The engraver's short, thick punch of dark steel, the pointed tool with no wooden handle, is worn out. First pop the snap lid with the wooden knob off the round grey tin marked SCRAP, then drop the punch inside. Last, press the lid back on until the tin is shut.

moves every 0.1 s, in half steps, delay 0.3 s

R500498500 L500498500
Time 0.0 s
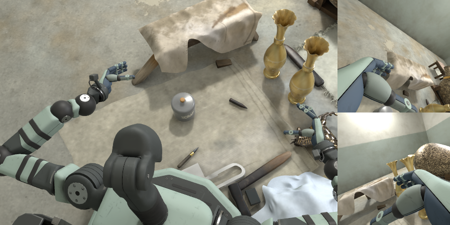C562 R570766378421524556550474582081t513490603i518589604m503590605r489590602e591719284 L436746421591514539542464417081t513510603i518411604m503411605r489410602e348736340

hold
Li501500500r500509501
Lm501500500r500536496
Li502500500m502500500r502553473
Lr502543457
Lr502519463
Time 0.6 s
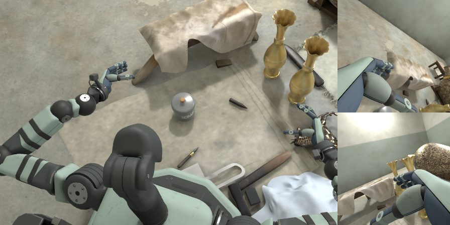C562 R570766378421524556550474582081t513490603i518589604m503590605r489590602e591719284 L436746421591514539542464417081t513510603i518411604m504411605r489425603e348736340

hold
Lr500501494
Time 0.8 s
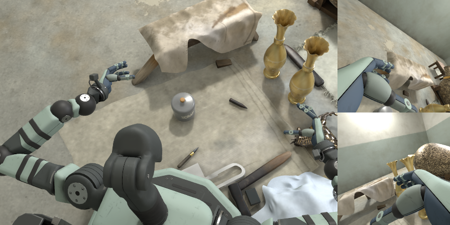C562 R570766378421524556550474582081t513490603i518589604m503590605r489590602e591719284 L436746421591514539542464417081t513510603i520411604m505411605r491464577e348736340

Lr500499496
Rm500499500
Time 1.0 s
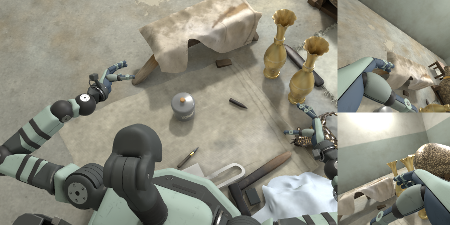C562 R570766378421524556550474582081t513490603i518589604m503590605r489590602e591719284 L436746421591514539542464417081t513510603i520411604m505411605r491467561e348736340

Ri498500500m500484499r500491501
Ri496500500m500463488r500464495
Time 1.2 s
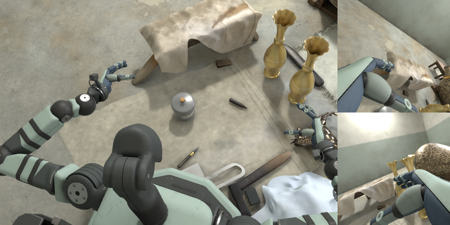C562 R570766378421524556550474582081t513490603i518589604m503590605r489590602e591719284 L436746421591514539542464417081t513511603i520411604m505411605r491467558e348736340

Ri496500500m501454468r502447472
Rm502466464r502458456
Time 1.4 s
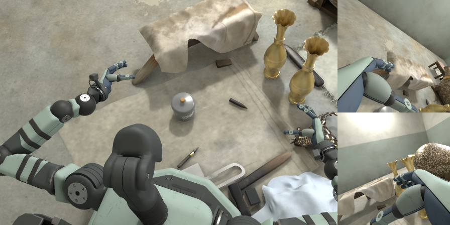C562 R570766378421524556550474582081t513490603i517589604m503585605r489588603e591719284 L436746421591514539542464417081t513511603i520411604m505411605r491466556e348736340

Rm501485474r502482465
Rm501496489r501497483
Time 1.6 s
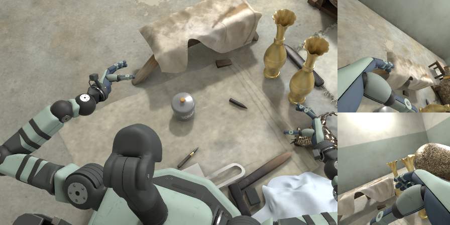C562 R570766378421524556550474582072t513490603i515589604m503560598r489564601e591719284 L436746421591514539542464417081t513511603i520411604m505411605r491466556e348736340

Rm500499494r500499494
Ri499499500m500500496r500500495 Li500501501
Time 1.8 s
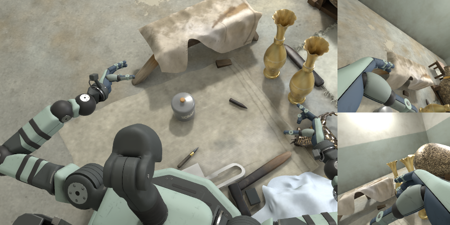C562 R570766378421524556550474582061t513490603i514588604m505538572r491534568e591719284 L436746421591514539542464417081t513511603i520411604m505411605r491466556e348736340

R492502511496502497500t500503501i499496501 L504508499501500504500t500496501i500506501m500504500
R479506531489506494500t500507501i500493501 L510520498500500510500t500493501i500510501m500507500
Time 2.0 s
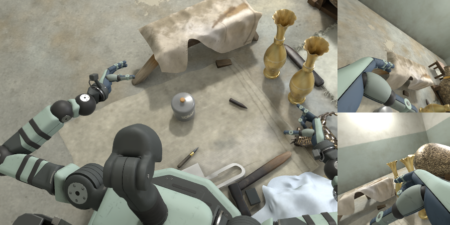C562 R570766378421524556550474582060t513489603i513588604m505537566r492533560e591719284 L436746421591514539542464417081t513511603i520411604m505411605r491466556e348736340

R465516555481508491500t500510501i500493500 L518534499501502518500t500491501i500510500m500510500
R456532574475512488500t500511500i500493499 L524546500502502525500t500490500i500507499m500510500
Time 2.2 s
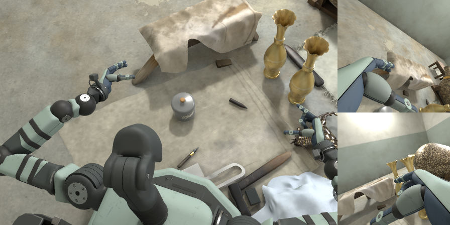C562 R570767378421524556550474582059t513490603i513586605m505537563r492533556e591718284 L436746421591514539542464417081t513510603i520412605m505411605r491466556e348735340

R451552582474514486500t500510500 L533558499503502531500t500489500i500506499m500511500
R451566580474514486500t500510500i500494499 L539566498503502535500t500489500m500511500
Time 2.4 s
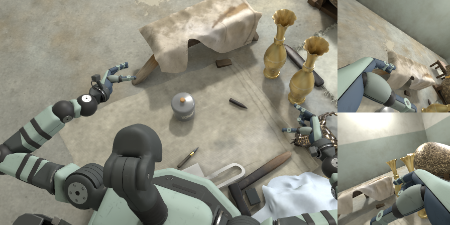C562 R567768383423529557552477582051t513495604i513579607m505537562r492533555e590715290 L437749421590519539543466416074t513505604i520420607m505416605r491466556e349733342

R456578576474512486500t500505500i500496500 L541570498504502539500t500494500i500504500m500505500
R459584571475512488500t500504500i500495500 L541570498504502539500t500495500i500505500m500504500
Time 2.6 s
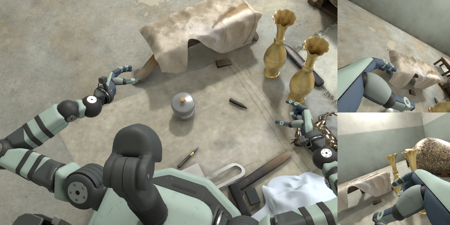C562 R562772392427538557555482582041t513502604i513575606m505537562r492533555e587713300 L440755421588528539546472416063t513499605i520425606m505423605r491466556e351729348

R462588565479512489500t500503500 L541572498504502539500t500490499i500506500m500505499r500500499
R464594561479512489500t500504500i500494500 L541572498504502539500t500499500i500501500m500502500
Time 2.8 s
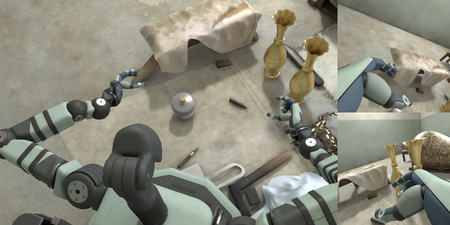C562 R556783403433549555558489581033t513508605i513571605m505537562r492533555e583714311 L446766421582542538549481415050t513492605i520428605m505430605r491466556e356724356

R467596558481510489500t501516498i501483498m500500498r500501498 L541570498502502537500t500496500i500503500m500503500
R470594552483508491500t499500500i500499500m501500500r500501500 L539566498503502535500t500503500i501500500m500499500
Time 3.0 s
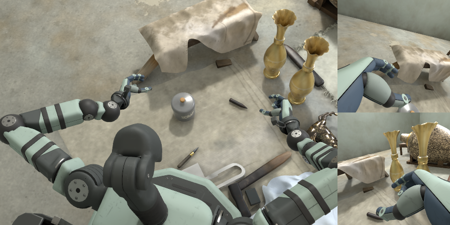C562 R551793410437556554561493579031t513509605i513569605m505537562r492533555e577717321 L450774421576553538551490414044t513488604i520432605m505432605r491466556e364719366

R478580541487508492500t500496500i500506500m500500501r500500501 L535556499503502531500m500499500r500500501
R483560530491506495500m500500501 L528544500502500525500i500499500
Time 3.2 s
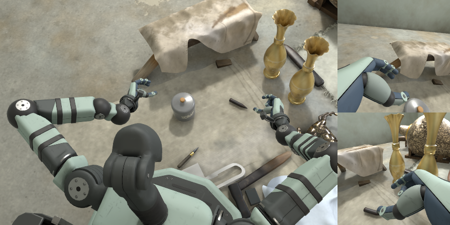C562 R548801415440561552563495577027t513512604i513565605m505537562r492533555e571723330 L453780421570561538551496414041t513487604i520432605m505433605r491466555e376715375

R489540521492504497500t500497500 L520532499502500516500
R492528513494504497500 L512520500500500512500
